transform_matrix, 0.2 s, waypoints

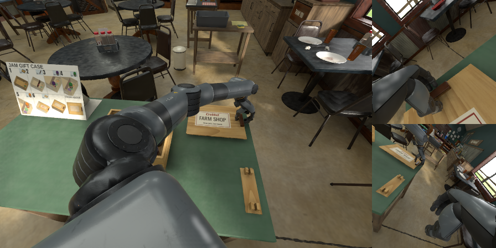R 446 -219 224, -1 0 -100, 82 58 -1, 36, tips 17 21 123, 26 73 125, 6 73 125, -13 40 66. L 705 324 34, -10 10 -99, -71 69 15, 35, tips 17 -21 124, 26 -73 124, 6 -73 125, -13 -40 67. Base. Head 52 48. Camera 99 62 640, 41 53 -74, 79 -62 0
right matrix: -0.577 0.817 -0.008 0.446 0.817 0.577 -0.003 -0.219 0.002 -0.009 -1.000 0.224; gripper: 0.036; thumb: 0.017 0.021 0.123; index: 0.026 0.073 0.125; middle: 0.006 0.073 0.125; ring: -0.013 0.040 0.066
left matrix: -0.699 -0.707 -0.103 0.705 -0.715 0.692 0.102 0.324 -0.001 0.145 -0.989 0.034; gripper: 0.035; thumb: 0.017 -0.021 0.124; index: 0.026 -0.073 0.124; middle: 0.006 -0.073 0.125; ring: -0.013 -0.040 0.067
base: 0.000 0.000 0.000
head: 0.906 0.838

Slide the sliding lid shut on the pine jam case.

right matrix: -0.577 0.817 -0.008 0.446 0.817 0.577 -0.003 -0.219 0.002 -0.008 -1.000 0.224; thumb: 0.017 0.021 0.124
left matrix: -0.699 -0.707 -0.104 0.705 -0.715 0.692 0.102 0.324 -0.001 0.146 -0.989 0.035; gripper: 0.027; thumb: 0.017 -0.026 0.124; index: 0.026 -0.069 0.124; middle: 0.006 -0.068 0.125
